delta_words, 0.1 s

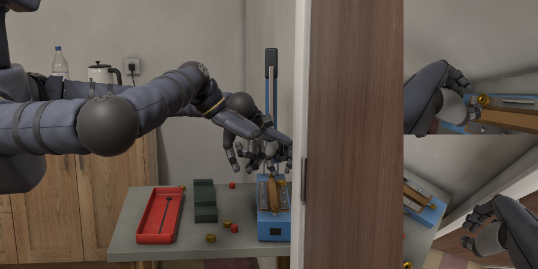R 82 323 1004, 0 100 0, 99 0 -10, 11, tips 15 34 125, 23 59 125, 7 60 126, -10 40 66, -21 39 60. L 206 421 1262, 5 100 0, -91 4 -42, 13, tips 17 -29 123, 15 -69 125, 6 -44 74, -10 -40 66, -21 -39 60. Base. Camera 525, -1 24 97, 100 2 0

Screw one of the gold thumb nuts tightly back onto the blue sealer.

R away 1 close 1t500500500i500499500m500500500r500500499l500500500 L right 5 up 1 near 5 tipnear 1 ccw 9 tipleft 5 open 4t499504501i500499500m500501499r500500500l500500500 B500500500
